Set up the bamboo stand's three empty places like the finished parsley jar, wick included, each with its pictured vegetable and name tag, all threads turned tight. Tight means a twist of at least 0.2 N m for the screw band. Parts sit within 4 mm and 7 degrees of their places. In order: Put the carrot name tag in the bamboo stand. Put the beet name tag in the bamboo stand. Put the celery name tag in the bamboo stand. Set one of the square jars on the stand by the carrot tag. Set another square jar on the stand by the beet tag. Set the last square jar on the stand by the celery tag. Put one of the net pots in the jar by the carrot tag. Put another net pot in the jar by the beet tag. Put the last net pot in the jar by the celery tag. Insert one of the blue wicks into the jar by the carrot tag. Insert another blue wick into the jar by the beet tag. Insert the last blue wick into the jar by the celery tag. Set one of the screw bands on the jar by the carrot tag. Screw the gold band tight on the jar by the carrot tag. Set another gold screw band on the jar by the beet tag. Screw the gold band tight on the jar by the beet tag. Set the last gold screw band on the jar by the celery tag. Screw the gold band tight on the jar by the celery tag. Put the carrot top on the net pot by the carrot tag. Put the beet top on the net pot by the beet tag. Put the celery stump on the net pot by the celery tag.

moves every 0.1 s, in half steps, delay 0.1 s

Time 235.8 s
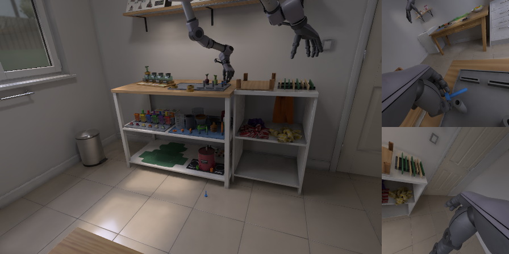C522 R635521511500600500592500538096t515488623i526605624m505606625r484606622l460602603e550432469 L570571673485599494462500592017t515469625i522436626m505438625r488458558l472461552e511486663

L465466520503484496500
L444478531505474493500
L416482547511462490500
L398484556515452486500
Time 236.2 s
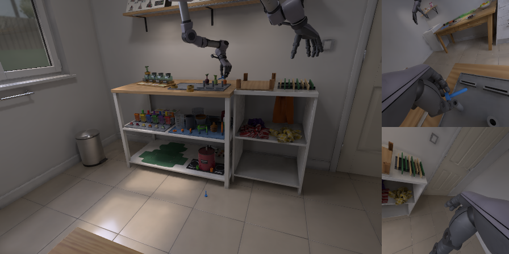C522 R635521511500600500592500539096t515488623i526605624m505606625r484606622l460602603e550432469 L562564678489599495449499586017t515469625i522436626m505438625r488458557l472460552e490488664

L386484562518444486500
L383484566521442487500
L385482569524438490500
L387482569526436494500
